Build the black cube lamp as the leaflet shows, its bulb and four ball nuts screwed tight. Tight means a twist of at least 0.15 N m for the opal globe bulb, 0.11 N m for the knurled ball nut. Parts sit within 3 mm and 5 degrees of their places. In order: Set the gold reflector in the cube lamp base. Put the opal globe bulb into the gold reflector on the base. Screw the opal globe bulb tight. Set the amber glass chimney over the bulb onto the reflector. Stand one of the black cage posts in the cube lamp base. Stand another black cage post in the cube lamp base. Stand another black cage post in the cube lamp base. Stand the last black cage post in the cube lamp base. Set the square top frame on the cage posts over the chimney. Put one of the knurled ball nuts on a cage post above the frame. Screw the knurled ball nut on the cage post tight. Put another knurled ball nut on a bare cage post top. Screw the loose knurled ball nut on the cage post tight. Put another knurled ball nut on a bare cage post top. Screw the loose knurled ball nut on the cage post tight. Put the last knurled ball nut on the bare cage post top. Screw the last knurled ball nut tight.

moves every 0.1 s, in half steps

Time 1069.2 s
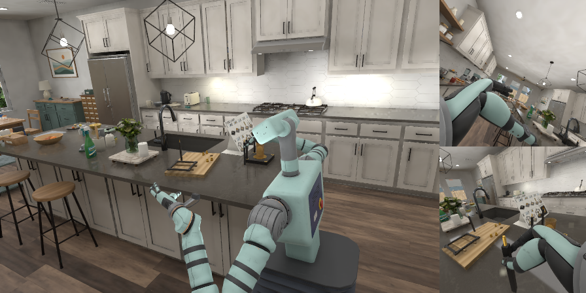C517 R532636673422562509511499599003t513527604i514547605m506537553e630633619 L442616497494505600591541504081t513510603i518411604m503411605e490673405

B499465500
B498454500
B498445500
B498440500
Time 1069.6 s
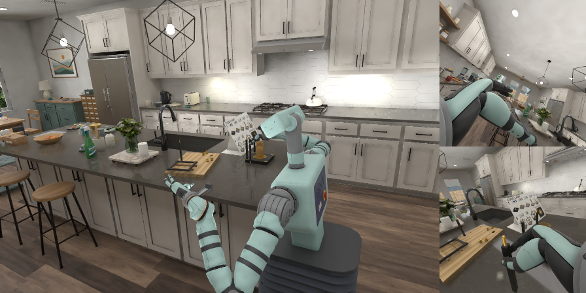C517 R544637693422561509511500599003t513527604i514547605m506537553e640633636 L455616516494506600591542503081t513510603i518411604m503411605e500673421

B497438500
B497439500
B498443501
B498449501
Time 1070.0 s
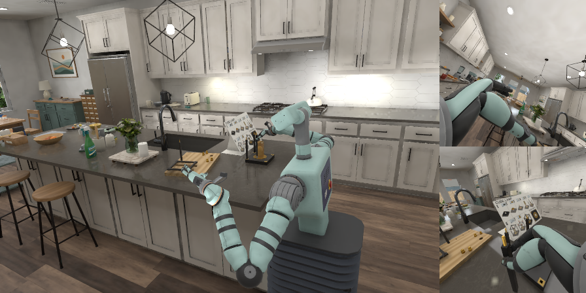C517 R557637715422561508511500599003t513527604i514547605m506537553e653633658 L468616539493506600591542504081t513510603i518411604m503411605e514673443

B498457500
Rt502510497m500500499 B499468500
B500481500
hold
